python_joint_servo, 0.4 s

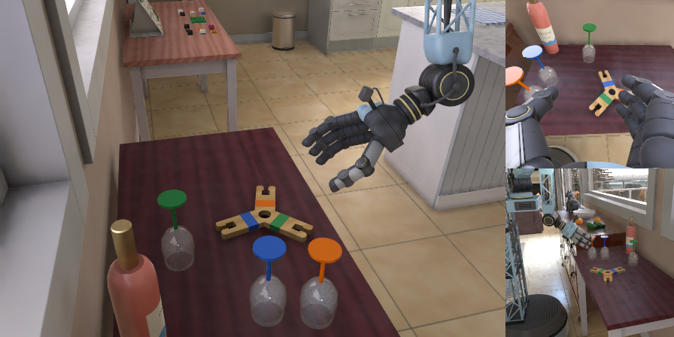R joints 64 55 7 140 129 58 -108, 481 -287 216, 81 4 -58, 4 -100 -1, 110, tips 0 -70 176, 30 64 178, 0 64 178, -30 64 178. Torso joints 701. Camera 742 450 695, -12 -83 -54, -99 14 0
arm.servo_j([1.121, 0.965, 0.125, 2.446, 2.246, 1.013, -1.889])
arm.gripper.move(0.110)
arm.move_thumb(0.000, -0.070, 0.176)
arm.move_index(0.030, 0.064, 0.178)
arm.move_middle(0.000, 0.064, 0.178)
arm.move_ring(-0.030, 0.064, 0.178)
torso.move(0.701)

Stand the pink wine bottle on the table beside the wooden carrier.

arm.servo_j([0.970, 0.924, 0.220, 2.384, 2.316, 0.888, -1.850])
arm.gripper.move(0.098)
arm.move_thumb(0.000, -0.063, 0.176)
arm.move_index(0.030, 0.061, 0.178)
arm.move_middle(0.000, 0.061, 0.178)
arm.move_ring(-0.030, 0.061, 0.178)
